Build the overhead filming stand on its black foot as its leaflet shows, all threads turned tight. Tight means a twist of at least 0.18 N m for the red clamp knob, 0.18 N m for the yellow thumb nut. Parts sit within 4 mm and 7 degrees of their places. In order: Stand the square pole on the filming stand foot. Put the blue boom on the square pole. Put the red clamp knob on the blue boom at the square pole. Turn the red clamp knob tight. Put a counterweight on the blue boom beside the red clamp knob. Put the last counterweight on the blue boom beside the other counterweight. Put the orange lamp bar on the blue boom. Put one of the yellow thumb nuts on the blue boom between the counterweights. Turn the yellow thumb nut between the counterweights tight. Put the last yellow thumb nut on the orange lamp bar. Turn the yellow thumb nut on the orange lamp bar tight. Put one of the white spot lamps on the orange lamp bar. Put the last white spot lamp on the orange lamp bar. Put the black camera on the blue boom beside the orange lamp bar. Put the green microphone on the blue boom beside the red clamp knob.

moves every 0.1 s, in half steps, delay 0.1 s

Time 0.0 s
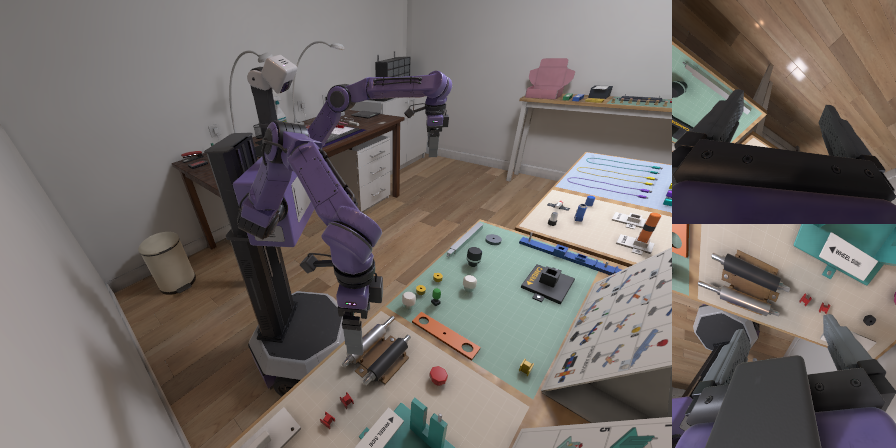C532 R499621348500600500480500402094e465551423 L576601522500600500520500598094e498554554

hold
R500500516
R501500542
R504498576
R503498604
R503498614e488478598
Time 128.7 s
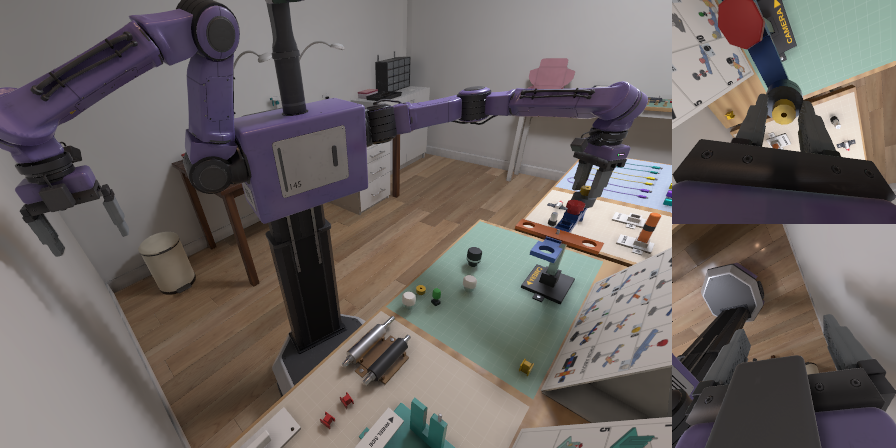C532 R380571364500600500412500452094e439492418 L651604430498600498472501596039e596556493

L500500500502352502500
L500500500502360502500
L500500500502398502500
L500500500502442502500
hold
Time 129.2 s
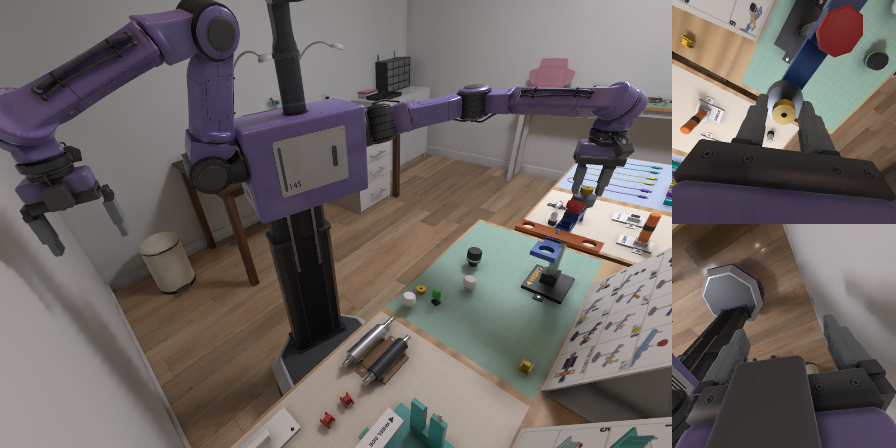C532 R380571364500600500412500452094e439492418 L651604430498600498408499538039e596555493

L500498500500492500500
hold
hold
hold
L498498502
hold
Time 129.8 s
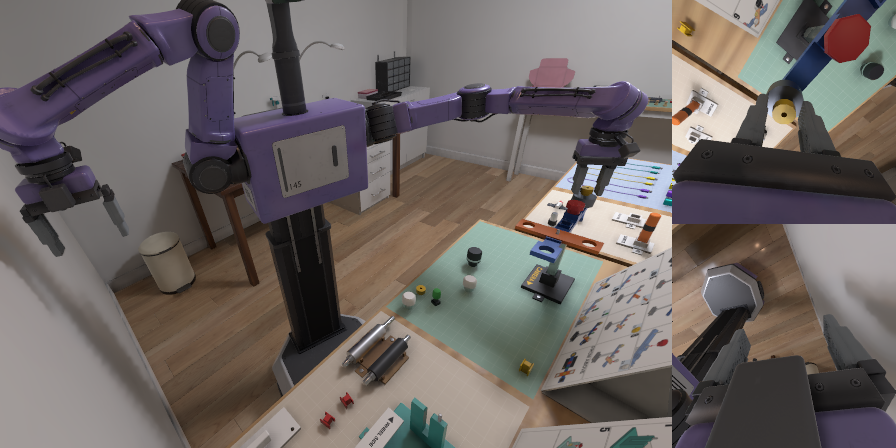C532 R380571364500600500412500452094e439492418 L651604430498600498405499532039e596555493

L500496502
hold
L500498500500500500461
hold
hold
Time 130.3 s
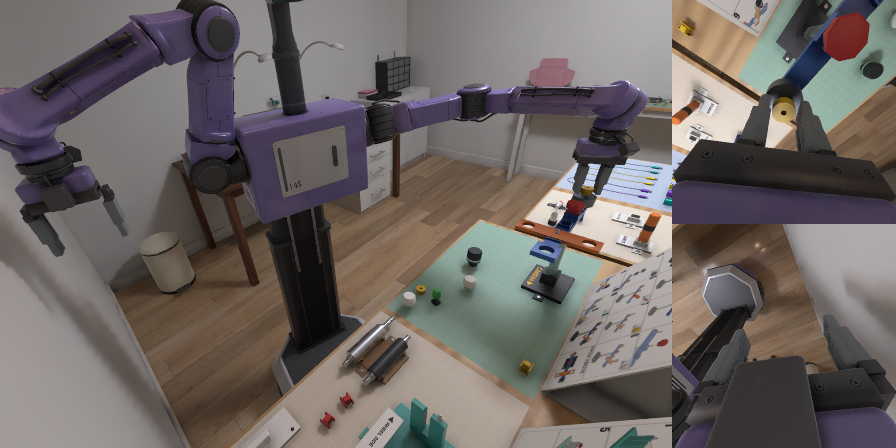C532 R380571364500600500412500452094e439492418 L651603430498600498405499532025e596555493

hold
L500500500500508500500
L500500500498546500500e500510502
L500500500498588500500
L500500500496622498500
L500500500496640498500
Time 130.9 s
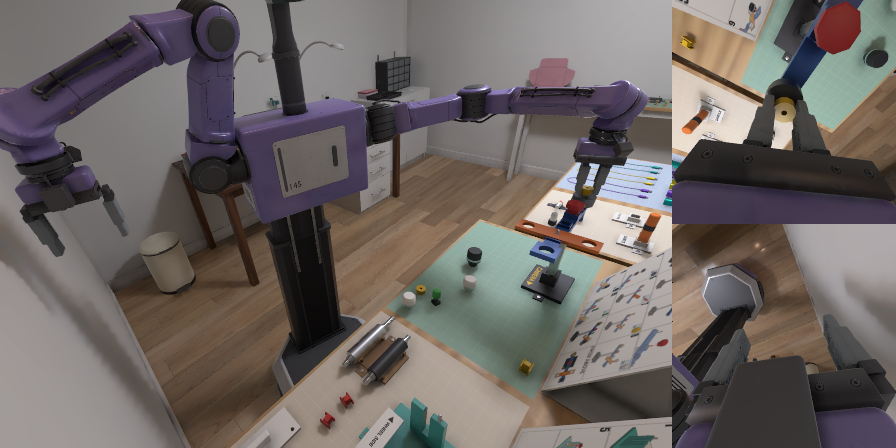C532 R380571364500600500412500452094e439492418 L651603430498600498414499550025e596555493

L498500500496646498500
L498500500496648498500
L498500500496648498500
L500500500496648498500e500510500
L500500500496648496500
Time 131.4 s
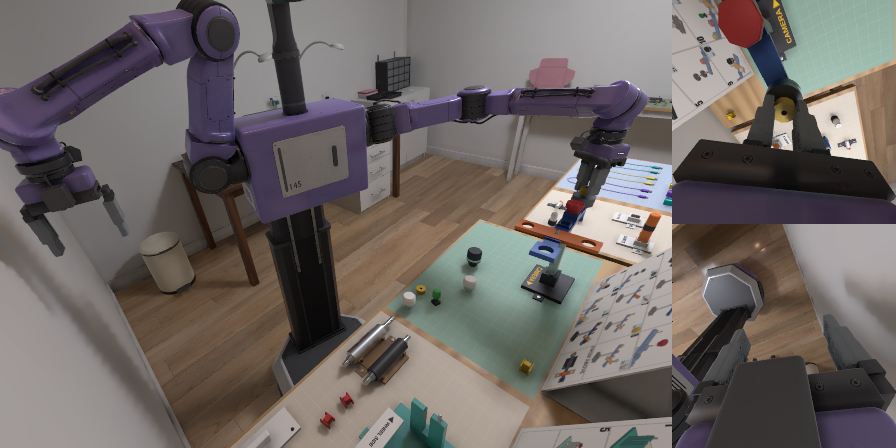C532 R380571364500600500412500452094e439492418 L651604430497600498494502600025e596556493

L500500500496648496500
L500500500496648496500
L500500500496648498500
L500500500496648498500
L500500500496648498500
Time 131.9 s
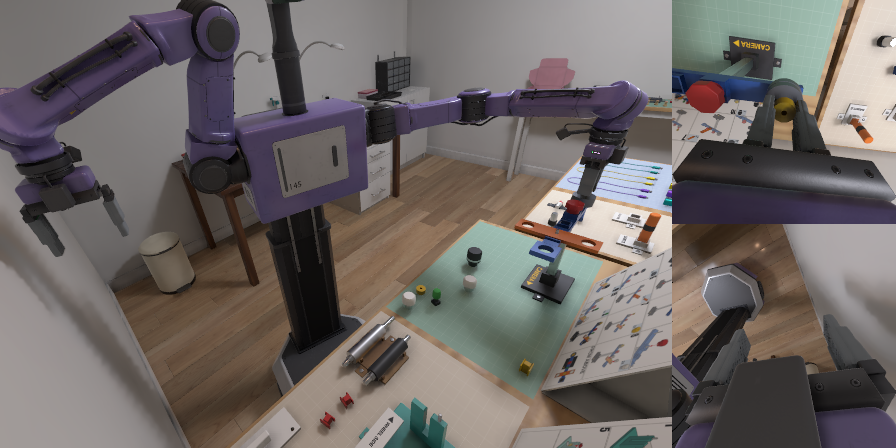C532 R380571364500600500412500452094e439492418 L651604430498600498582503558025e596557493

L500500500496650498500e500510502
L500500500496650498500
L500500500496648498500
L500500500496648498500
L500500502496648498500
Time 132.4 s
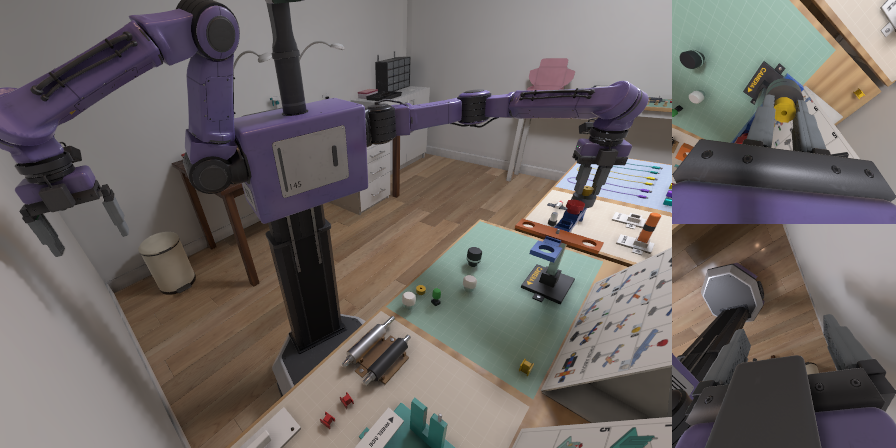C532 R380571364500600500412500452094e439492418 L651604430498600498592501460025e596558493

L500500502496648498500
L500500502496648498500e502508500
L500500500496648498500
L500500500496648498500
L500500500496648496500
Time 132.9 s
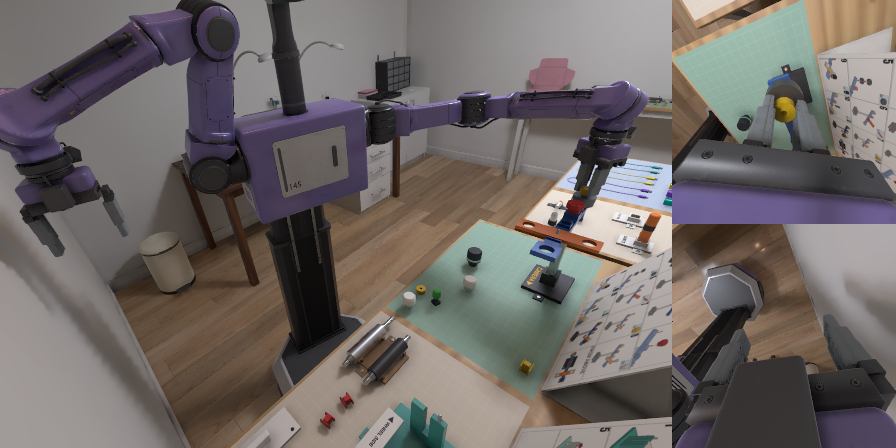C532 R380571364500600500412500452094e439492418 L651604430497600498514498401025e596559493

L500500500496650496500
L500500500496650496500e502510502
L500500500496648498500
L500500500496640498500
L500500500496602498500
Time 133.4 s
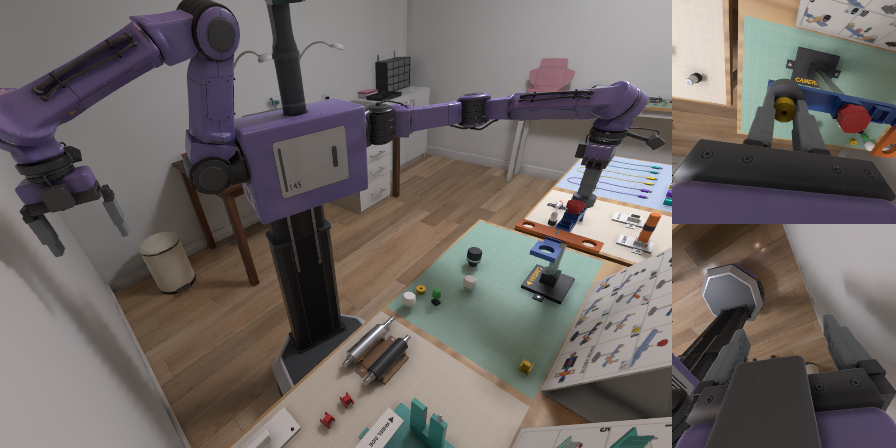C532 R380571364500600500412500452094e439493419 L651604430498600498423497437025e596561492

L498500500498552500514
L498500500500480502500
L498500500502420502500
L500500500502380502500
L500500500502362502500
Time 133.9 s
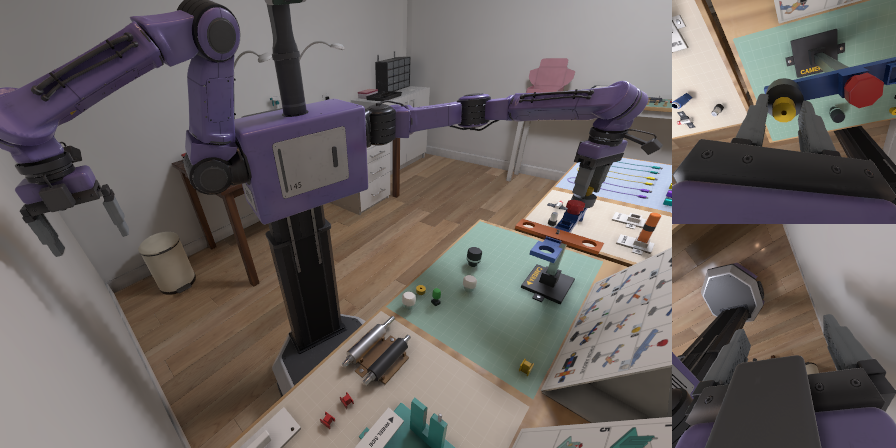C532 R380571364500600500412500452094e439493419 L651604430497600498409497459039e596561492

L500500500504356502500e500498502
L500500500504352504500
L500500500504352504500
L500500500504352504500
L500500500504352502500
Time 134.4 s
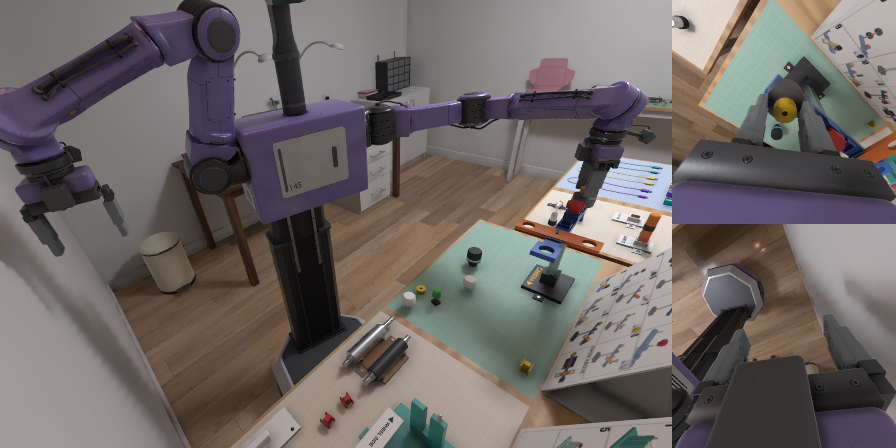C532 R380571364500600500412500452094e439493419 L651604430497600498484498401039e596560493

L500500500504352502500e502500502
L500500500504352502500
L500500500504352504500
L500500500504352504500
L500500500504352504500
